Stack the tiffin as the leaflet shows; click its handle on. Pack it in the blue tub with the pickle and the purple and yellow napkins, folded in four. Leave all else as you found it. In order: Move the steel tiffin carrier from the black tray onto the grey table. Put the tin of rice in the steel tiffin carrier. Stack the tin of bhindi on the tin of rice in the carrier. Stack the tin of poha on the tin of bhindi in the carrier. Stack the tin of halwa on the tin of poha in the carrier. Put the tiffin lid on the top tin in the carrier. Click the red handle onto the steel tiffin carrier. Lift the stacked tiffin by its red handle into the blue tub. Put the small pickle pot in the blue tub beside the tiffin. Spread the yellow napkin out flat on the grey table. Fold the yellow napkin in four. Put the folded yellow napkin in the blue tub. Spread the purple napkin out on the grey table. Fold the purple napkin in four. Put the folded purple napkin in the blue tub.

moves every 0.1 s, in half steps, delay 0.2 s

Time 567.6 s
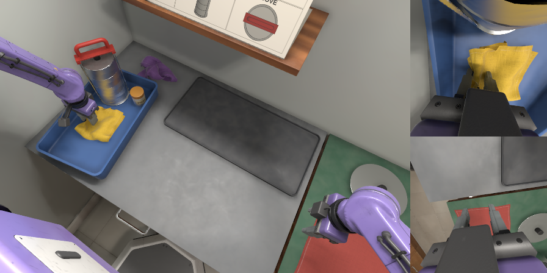C563 R576664270493600504548500588046e587581189 L403695364490599505591511459030e388566330

L476492510505500511500
L481482509504500509500e508484498
L487472505504500507500
L493462504
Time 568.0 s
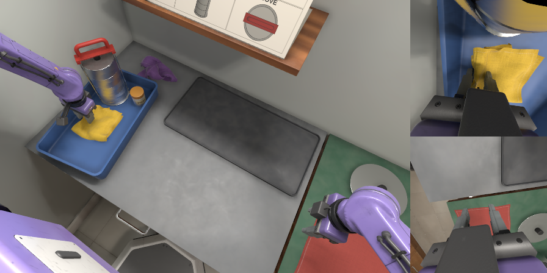C563 R576664270493600504548500588046e587581189 L400694366484598507590517460030e391564331

L498456500
L507452494
L518448490497500497500
L529446483497500495500
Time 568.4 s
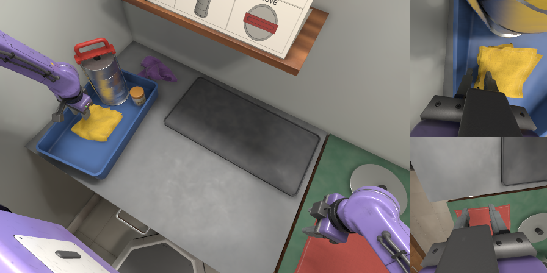C563 R576664270493600504548500588046e587581189 L399688367482598509590520460030e390560330

L534444480496500491500e473462474
L538444477496500491500e473464472
L538446477496500491500
L532454480494500491500
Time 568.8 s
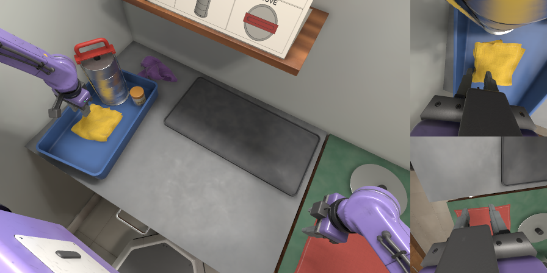C563 R576664270493600504548500588046e587581189 L403680364484599507590517460030e389553326

L525466486
L515480492
hold
hold
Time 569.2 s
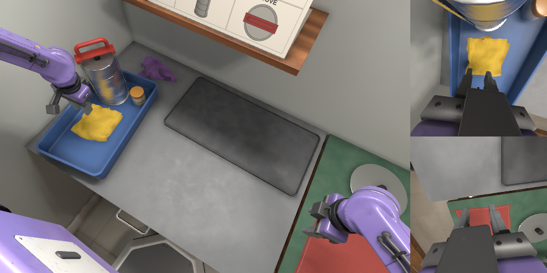C563 R576664270493600504548500588046e587581189 L408672361490599505591511459030e385548322

hold
L500508498500500498493
L501518494
L502534489500500498493
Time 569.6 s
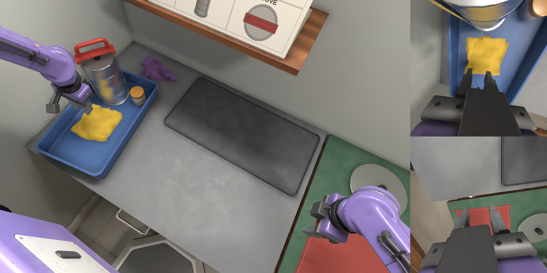C563 R576664270493600504548500588046e587581189 L409671361490599504591511459030e385547321

L503546485499500496500
L502556483499500496496
L502558481499500496500e505536521
L500558482499500496500
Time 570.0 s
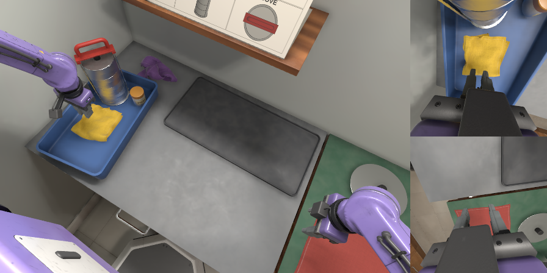C563 R576664270493600504548500588046e587581189 L409676359491600504591510459016e386550323

L498556484
L493550489
L489542496
L486534501502500501500
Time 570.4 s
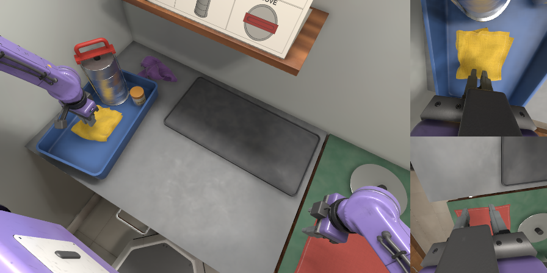C563 R576664270493600504548500588046e587581189 L409687356493600503591508459012e387556327

L482528504503500503500
L481526507503500505500
L479524507503500505500
L480520509503500505500
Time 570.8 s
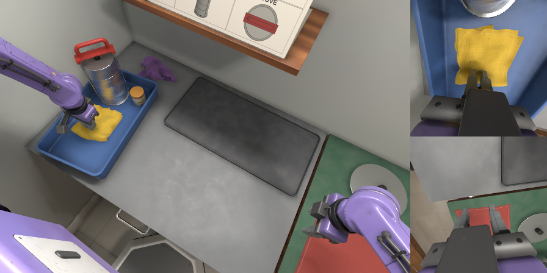C563 R576664270493600504548500588046e587581189 L407692356492600504591509459012e389560329

L477516508503500505500e505512505
L477510508503500505500
L477508508502500508500
L477506508502500508500
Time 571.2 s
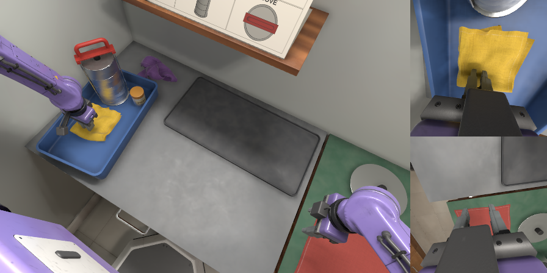C563 R576664270493600504548500588046e587581189 L404695357489599505591512460012e392562331

L477504508
L477504508503500505500
L477502508503500505500
L477500508503500505500
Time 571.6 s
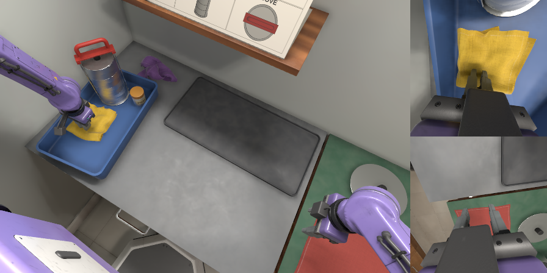C563 R576664270493600504548500588046e587581189 L400697359486599507590516460012e392563331

L479494505501500506500
L484484504
L490472502
L494464501
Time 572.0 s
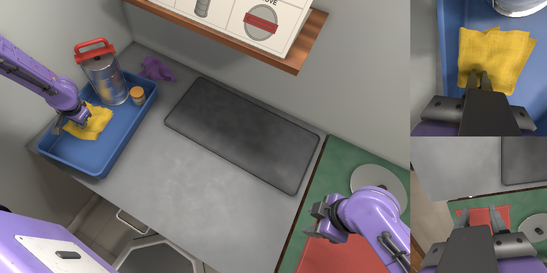C563 R576664270493600504548500588046e587581189 L396696360482598508590519460012e393563331

L500458500e484466483
L506454499e483464481
L516452498500500498518
L528450495499500496500
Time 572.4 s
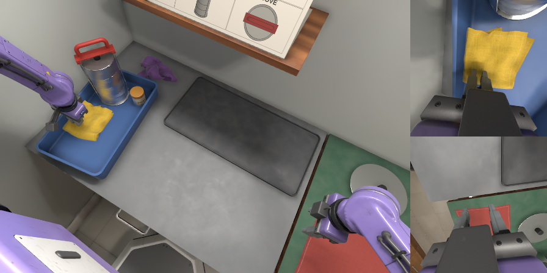C563 R576664270493600504548500588046e587581189 L395690360482598508589520460012e392559330

L537448493496500493500
L544446494496500493500
L546446493496500491500
L548446493496500491500e480470476
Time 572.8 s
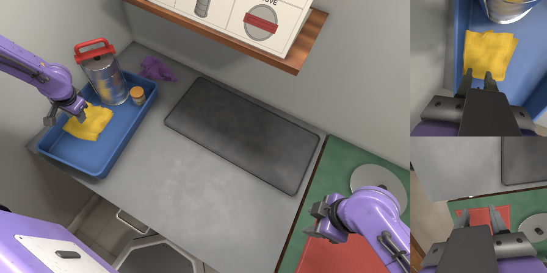C563 R576664270493600504548500588046e587581189 L400682359485599508590517460030e390552326

L546448493496500491500e478474476
L537456493e483480479
L528468495497500495500e489486486
L518482496e494492491
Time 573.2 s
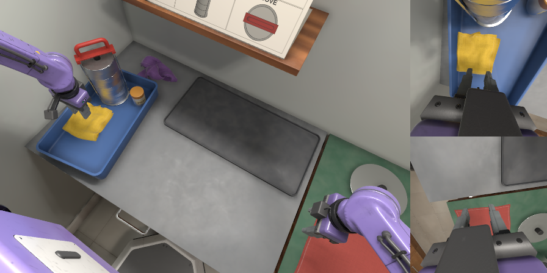C563 R576664270493600504548500588046e587581189 L407673358490599506591512459030e387547322

hold
hold
hold
L508498498500500500520
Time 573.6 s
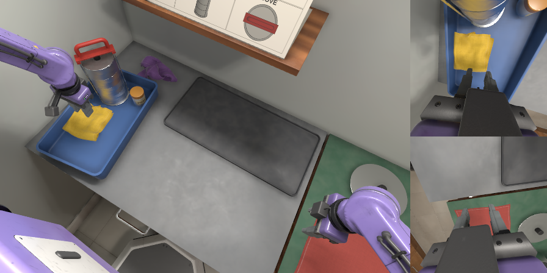C563 R576664270493600504548500588046e587581189 L410670358491600504591510459030e385545320

L519498491501498498500
L539496482501496496500
L558496474502494493500e530486503
L578494465504492491500e542482504
L591494460505490488500
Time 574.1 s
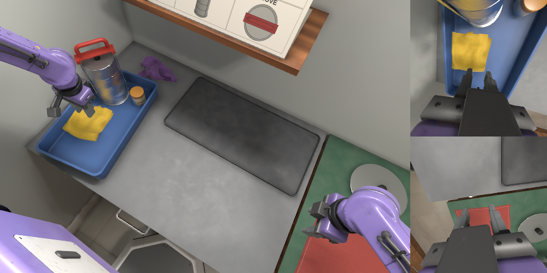C563 R576664270493600504548500588046e587581189 L413670357492600505591509460030e387544320

L597494458505488486500
L598496464505488486500
L598500481507488488500
L598504497512486491510e608488503
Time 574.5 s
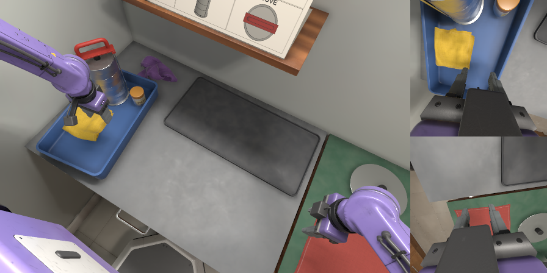C563 R576664270493600504548500588046e587581189 L426669351497600507594505465050e396541321

L599510518517484492500e625496499
L598514532519484493500e640504491
L599516542519484493500
L597516547521484493500
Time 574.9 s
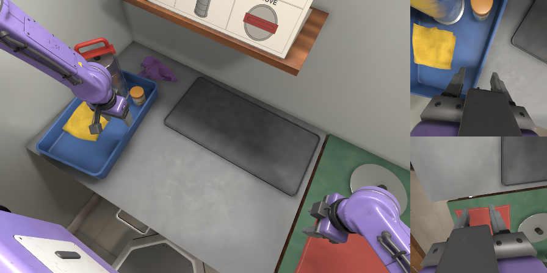C563 R576664270493600504548500588046e587581189 L443669349502599513596502473060e413538322

L596516551521482493500
L590518557521482495500
L579518565519484495500
L566518577520484497500
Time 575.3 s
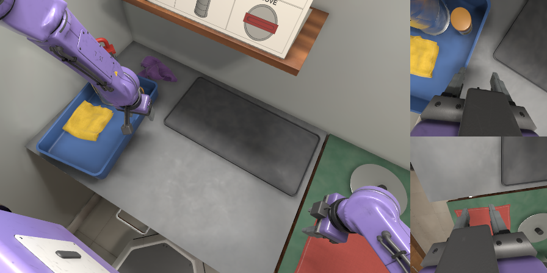C563 R576664270493600504548500588046e587581189 L459672357503597525598501483060e437541319

L549518591520486497500e537554510
L536518600518486498500e519556520
L529518606518486498500e505562530
L524518607516486500500
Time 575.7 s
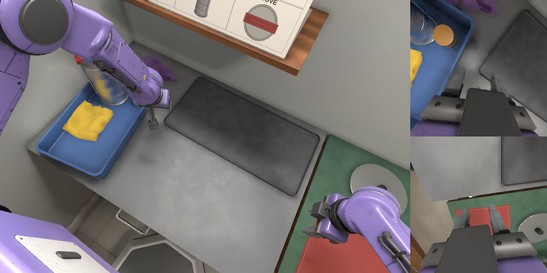C563 R577664270493600504548500588046e587581189 L470675366502594534600501491060e449549317

L519516604516488500500
L513516600515488501500
L506514593510490500500
L500512584508492500500
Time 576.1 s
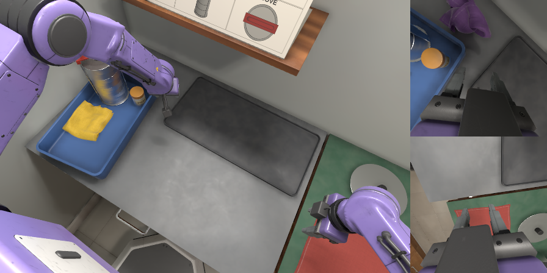C563 R576664270493600504548500588046e587581189 L476679385500590543600500500060e449560323

L491510576
L489508566504496501500
L491506549
L492504535
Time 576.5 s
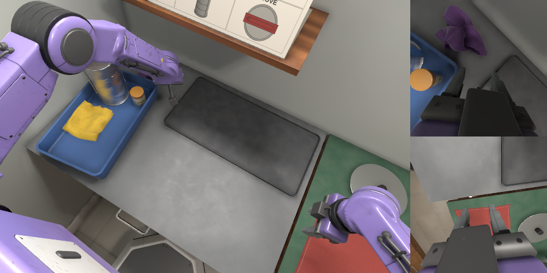C563 R577664270493600504548500588046e587581189 L477681399497588547600500505060e446570327

hold
L496500509
hold
hold
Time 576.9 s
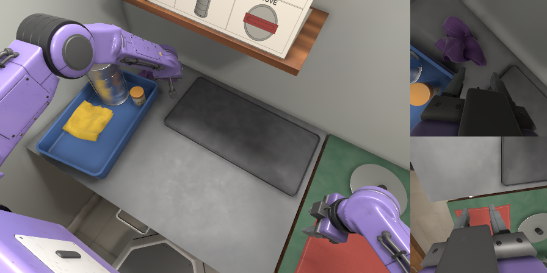C563 R576664270493600504548500588046e587581189 L476682406496588548600500507060e443576330

L500500500
hold
L500502502500498500493
L499504506502494500500
L497506515502488500497
L495510524504482499500
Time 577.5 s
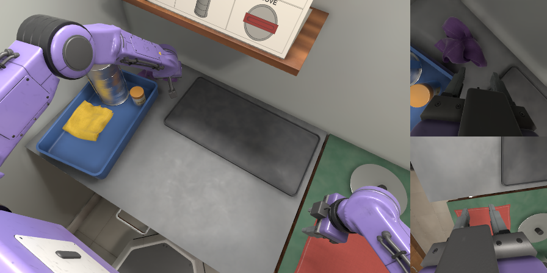C563 R576664270493600504548500588046e587581189 L475682406496588548600500507053e443576330

L493516530504480499500
L493518532504478501500
L493520532504482501500
L494522526504486501500
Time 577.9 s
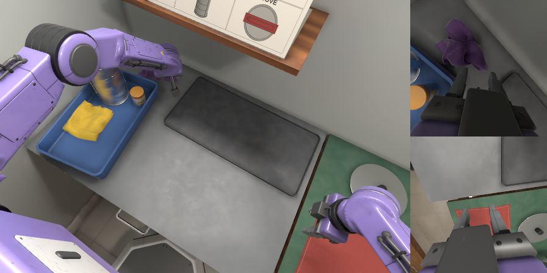C563 R576664270493600504548500588046e587581189 L475683409493587549599500514050e443581329

L495526522
L496528517
L495528515
L495528515
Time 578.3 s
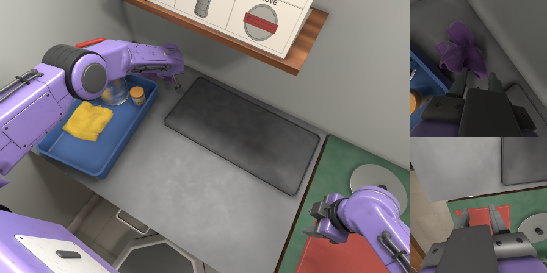C563 R576664270493600504548500588046e587581189 L474688414488586550597500524050e444592328

L495526514
L496520511
L495514505
L497506503e498534484
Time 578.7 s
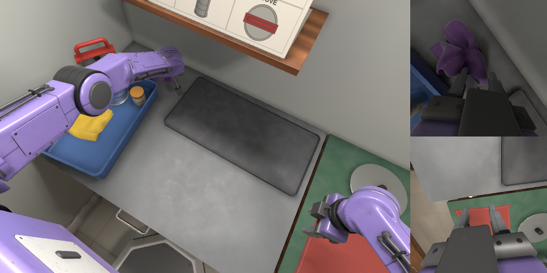C563 R576664270493600504548500588046e587581189 L473692417487586550597500524050e443603326

hold
hold
L500500500500500500493
hold
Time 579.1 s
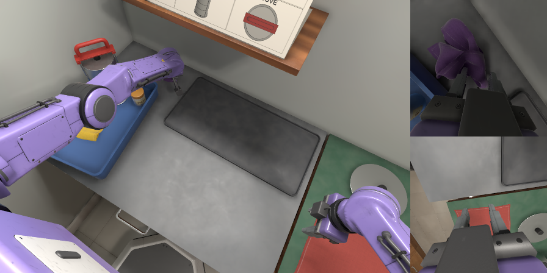C563 R576664270493600504548500588046e587581189 L473694417488586550597500524050e443611323

L500500500500500500493
L500500500
L500500500500500500493
hold
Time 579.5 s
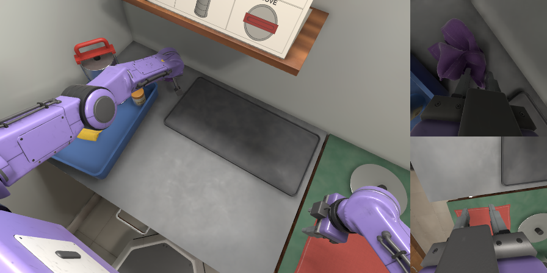C563 R576664270493600504548500588046e587581189 L472694417488586550597500524036e443611323

L500500500500500500493
hold
L500500500500500500493
hold
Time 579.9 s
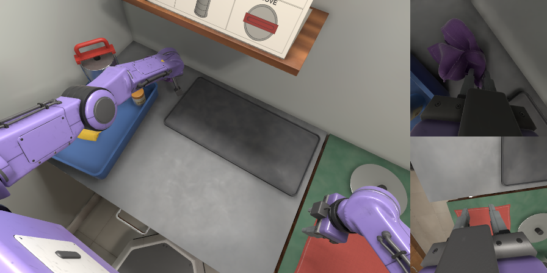C563 R576664270493600504548500588046e587581189 L472694417488586550597500524022e443611323

L500500500500500500494
hold
L500500500500500500497
hold
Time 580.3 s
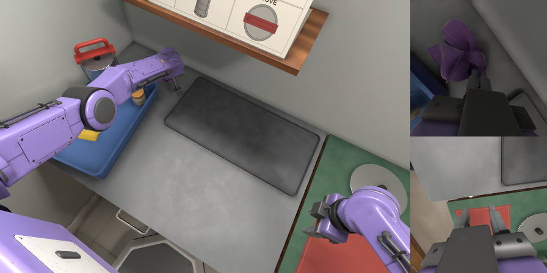C563 R576664270493600504548500588046e587581189 L472694417488586550597500524009e443612323

L500500500500500500497
hold
hold
hold
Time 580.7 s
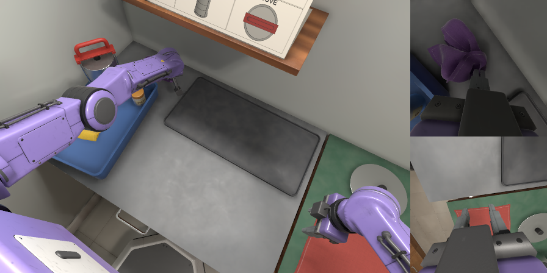C563 R576664270493600504548500588046e587581189 L472694417488586550597500524002e443612322

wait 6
L502496500e497468515
L503490495e496440528
L505480488500502500500e498408535
L505472478e499398531
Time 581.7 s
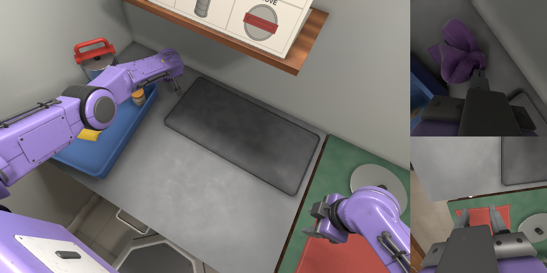C563 R576664270493600504548500588046e587581189 L473694417488585550597500524002e443611323

L507464470498504500500
L510458463498504499500
L513460452498506499500
L517464442498506499500
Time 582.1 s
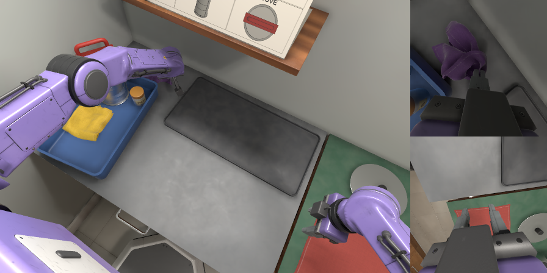C563 R576664270493600504548500588046e587581189 L474689414489585551597500522002e443596328

L521470431496506501500
L523472425496506501500
L524474420496506501500
L525476416496508501500
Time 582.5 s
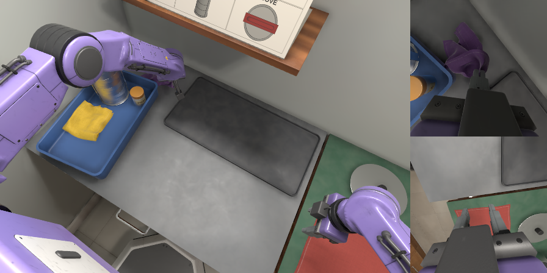C563 R576664270493600504548500588046e587581189 L477683405491586550598499519002e446580328

L523476414494508499500
L522474412494508499500
L522470410492508500500
L521468409492510500500e514438466
